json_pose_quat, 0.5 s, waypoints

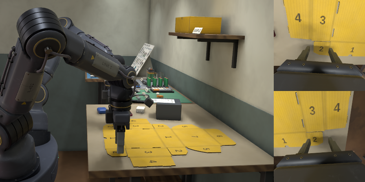R 387 -154 37, 0 8 -100, 0 -100 -8, 62. L 389 159 37, -1 -8 -100, -1 -100 8, 66. Base. Camera 287 -1143 404, 15 97 -19, 99 -14 3
{"right": {"position": [0.387, -0.154, 0.037], "rotation": [0.039, -0.999, 0.002, 0.001], "gripper": 0.062}, "left": {"position": [0.389, 0.159, 0.037], "rotation": [0.040, 0.999, -0.004, -0.003], "gripper": 0.066}, "base": [0.000, 0.000, 0.000]}

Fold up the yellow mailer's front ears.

{"right": {"position": [0.386, -0.154, 0.009], "rotation": [0.036, -0.999, 0.003, 0.000], "gripper": 0.050}, "left": {"position": [0.389, 0.159, 0.009], "rotation": [0.038, 0.999, -0.003, -0.002], "gripper": 0.050}}
